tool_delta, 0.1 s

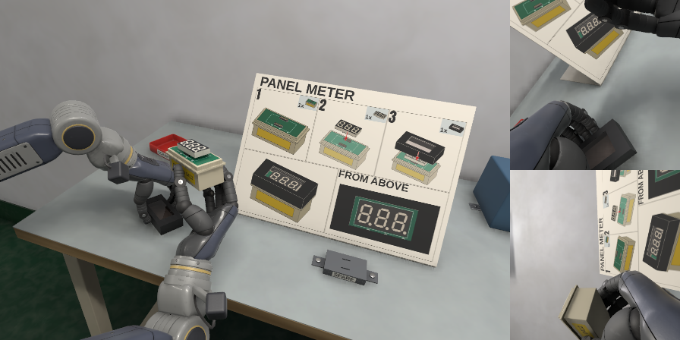R -74 254 415, -43 -74 52, 75 3 66, 36, tips 11 22 124, 21 72 125, 4 73 126, -13 74 122, -28 68 109. L -162 425 513, 1 100 1, -81 1 -59, 46, tips 15 -14 125, 21 -76 126, 4 -74 126, -13 -74 122, -28 -90 109. Base. Camera 442, 3 52 85, 100 -6 0

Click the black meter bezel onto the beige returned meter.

R500500500500500500485t504543482i499475492m501486496r500492498l500500500 L500500500500500500499t500501500i500504500m500500499r500505500l500500500 B500500500
